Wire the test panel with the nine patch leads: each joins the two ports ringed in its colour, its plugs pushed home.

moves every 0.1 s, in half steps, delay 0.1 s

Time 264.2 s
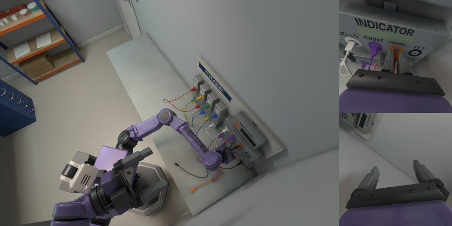C563 R482611268585516550473432568094e407675211 L571743313577549542548500412015e474719354

L517498511
L519498510
L519500510
hold
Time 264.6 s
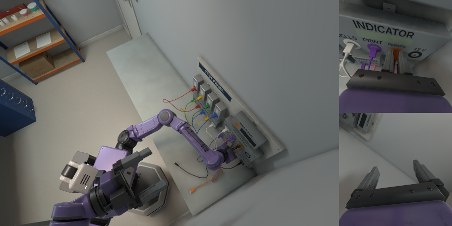C563 R482611267585516550473432568094e407675211 L572743314576550542548500412015e475719353

L516498509
hold
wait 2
L511500507
L506500504
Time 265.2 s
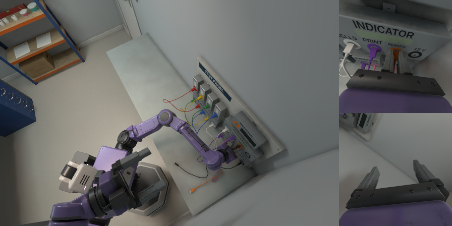C563 R481611267585516550472432568094e407675211 L572743314576550542548500412015e475719353

L501500504
L498500501
L496498499
hold
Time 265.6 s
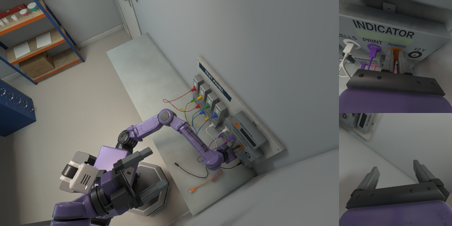C563 R482611268585516550473432568094e407675211 L572743314577549542548500412015e474719354

L496498499
hold
hold
L496498499500500500518
hold
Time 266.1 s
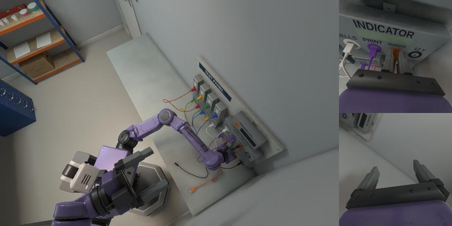C563 R483611268585516550473432568094e407675211 L572743314577548542548500412015e474719354

hold
hold
hold
hold
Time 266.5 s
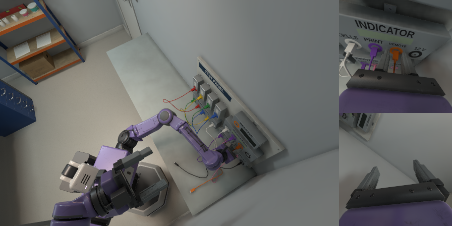C563 R482611268585516550473432568094e407675211 L571743314577548542548500412033e474719354

L478494486
L455486473
L430470457500508500500e486480515
L419460446500520500500
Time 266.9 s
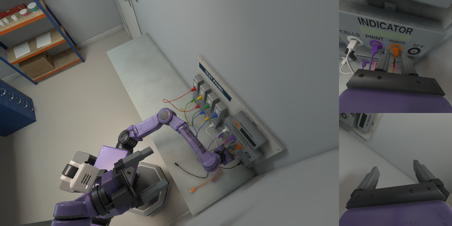C563 R483611268585516550473432568094e407675211 L567742311577548542548500412033e474718354

L423460438500542500500
L435470436501562502500
L447482440501574502500
L454490442499580503500
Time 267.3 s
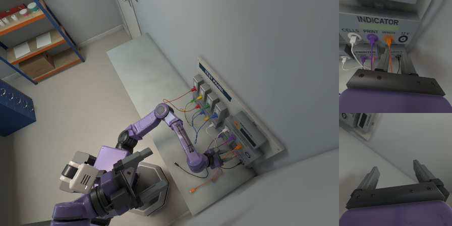C563 R482611268585516550472432568094e407675211 L555736300585549521524500403033e470716361

L457500445498582501500
L457506445498582501517
L458514447500582500500
L459520449500582500500
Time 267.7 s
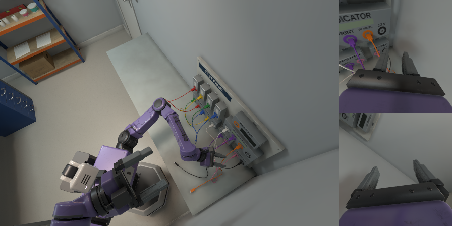C563 R482611268585516550473432568094e407675211 L547736291585549480477500403050e465723374

L458526451500584500500
L458532453498584501500
L457538456498582501500
L458544458498582501500
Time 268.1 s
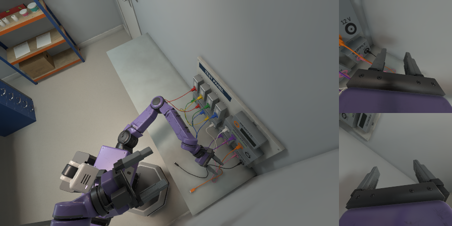C563 R482611268585516550473432568094e407675211 L540741283565550443434500425050e460730382

L458548460497582499500
L459552461497582499500e519542487
L458560464497582499500e529546475
L457564468498582501500
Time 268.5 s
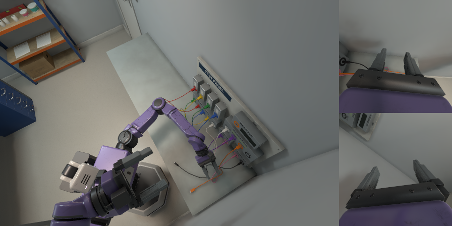C563 R482611268585516550473432568094e407676211 L532749276532551420407500463050e460736383

L456570471498582501500
L457572473498582501500
L457580473497582499500
L458582477497580499500
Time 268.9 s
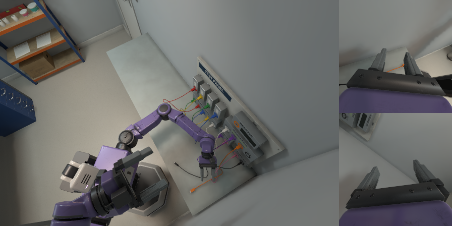C563 R482611268585516550473432568094e407676212 L525761271490550414401499511050e467743375

L457588481500580500500
L459588485500580500500
L461588486500578500500
L464584487499574498500
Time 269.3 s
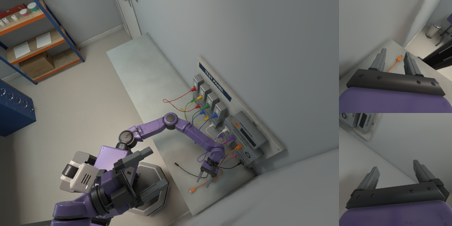C563 R482611268585516550473432569094e407676212 L518776268452550428417500555050e476747360

L470572492499564498500
L475560494500554500500
L482544498502540499500
L487530498502530499500
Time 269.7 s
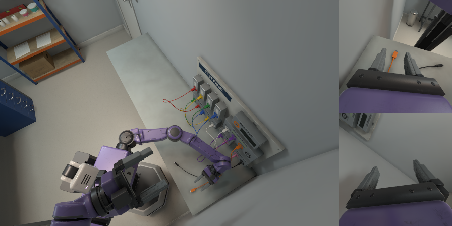C563 R482611268585516550473432568094e407676212 L513789266429549450442500582050e482749340

L494516500
hold
L498502501
hold
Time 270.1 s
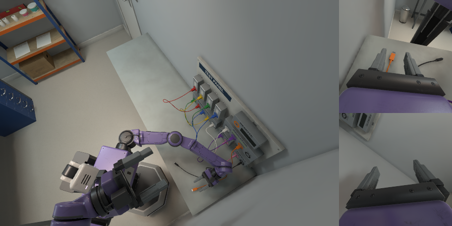C563 R482611268585516550473432568094e407676212 L512792266425550457451500587050e482749331

hold
hold
hold
L500500500
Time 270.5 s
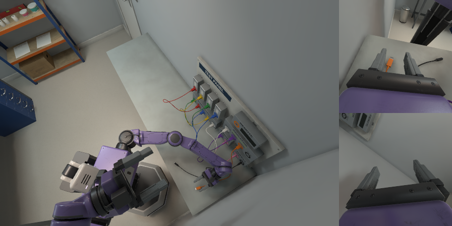C563 R482611268585516550473432568094e407676212 L512792266425550458451500587050e482749331

hold
L500496500
L503476501
L510454505501500496500
L535442515507494485500
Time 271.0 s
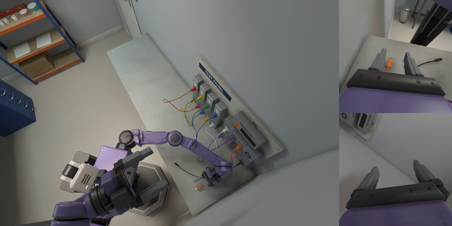C563 R482611268585516550473432568094e407676212 L512790266425550457451500587050e482749331

L555452525513488476500
L555494525518484473500
L542538517517486475500
L521558505510490481500
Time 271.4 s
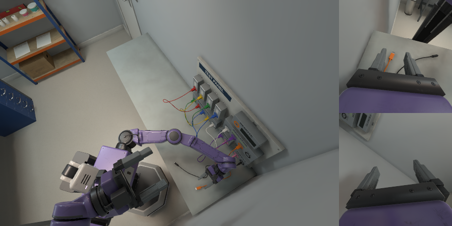C563 R482611268585516550473432568094e407676212 L520784270435563457445500584050e482743332

L506552498505494490500
L499530496502496495500
hold
hold
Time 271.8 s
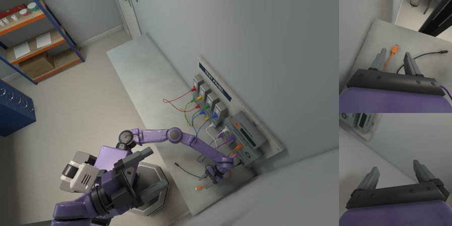C563 R482611268585516550473432568094e407676212 L522792270440568457442500581050e482745335

hold
hold
L486512490500500500497
L472524480500500500496
L463538473
